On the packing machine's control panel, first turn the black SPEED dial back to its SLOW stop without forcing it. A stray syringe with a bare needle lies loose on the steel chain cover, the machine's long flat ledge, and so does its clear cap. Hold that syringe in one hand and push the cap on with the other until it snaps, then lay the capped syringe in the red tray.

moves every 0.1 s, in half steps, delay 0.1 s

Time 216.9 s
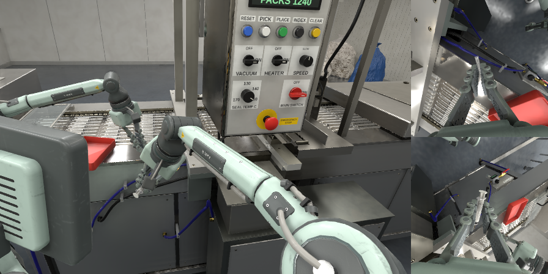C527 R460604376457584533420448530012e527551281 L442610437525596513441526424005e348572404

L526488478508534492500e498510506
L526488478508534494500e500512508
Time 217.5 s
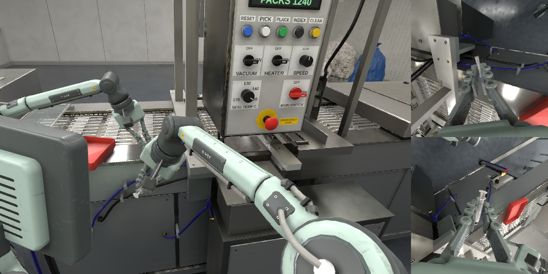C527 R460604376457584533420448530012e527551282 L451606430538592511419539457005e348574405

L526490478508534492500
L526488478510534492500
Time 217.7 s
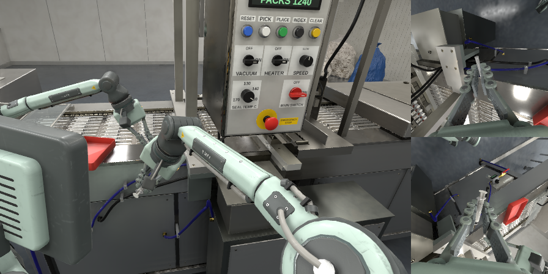C527 R460604376457584533420448530012e527551282 L454605427542590509415542469005e348574406

L526488478510534494500
L528486476510534494500e510492500
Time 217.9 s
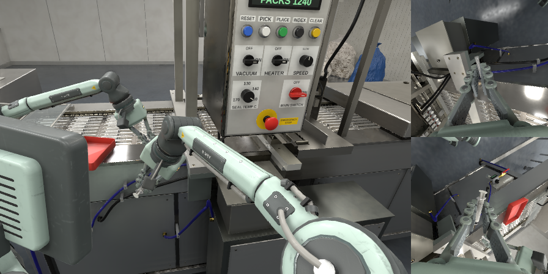C527 R460604376457584533420448530012e527551282 L457604425546589506413546482005e349575406

L526488478508534492500e510494500
L524488478508534492500
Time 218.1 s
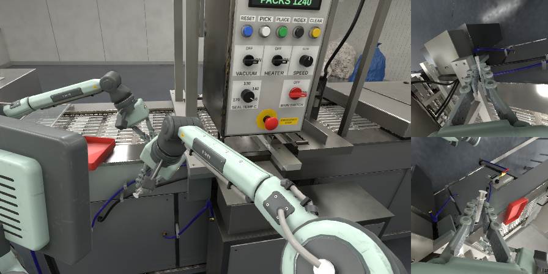C527 R460604376457584533420448530012e527551282 L460602422548588503413548496005e350574406

L526488478510534492500
L526488476510534494500
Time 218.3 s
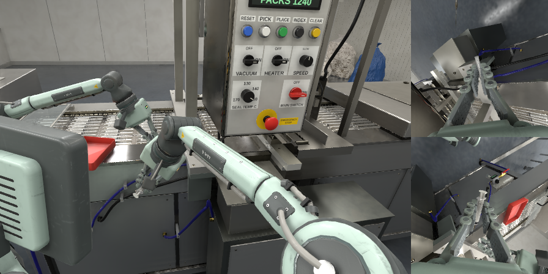C527 R460604376457584533420448530012e527551282 L462601420551586500414551509005e351574407

L526490472508534494500e514488498
L524492466508532492500
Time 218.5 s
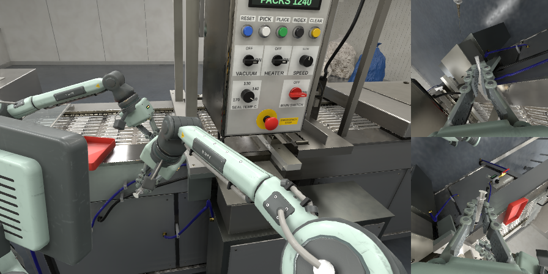C527 R460604376457584533420448530012e527551282 L465599417553585496418552522005e353574407

L520496456508526494500
L514504452506520496500
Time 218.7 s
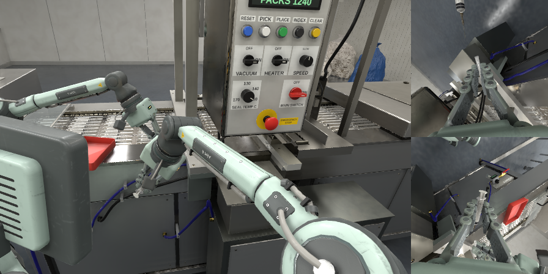C527 R460604376457584533420448530012e527551282 L468598413555583492423554534005e354573407

L508502470
hold
